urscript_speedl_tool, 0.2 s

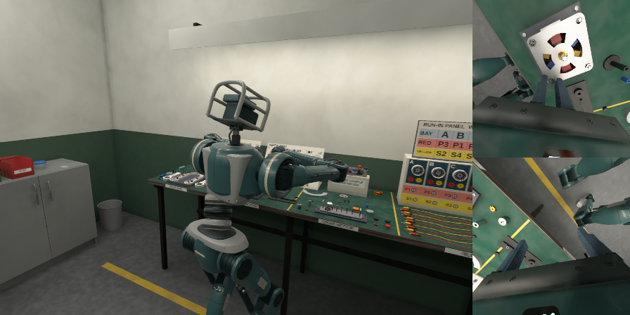R 227 485 1283, 2 100 1, -84 2 -55, 100. L 130 528 1480, 2 100 2, 90 -3 44, 16. Base. Camera 611, 0 23 97, 100 -2 0

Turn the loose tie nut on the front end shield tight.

speedl(in_tool([0.000, 0.000, 0.000, 0.00, 0.00, 0.00]), a=5) # right
rq_move(24) # right
speedl(in_tool([0.000, 0.000, 0.000, 0.00, 0.00, 0.02]), a=5) # left
rq_move(251) # left
set_base([0.000, 0.000, 0.00])
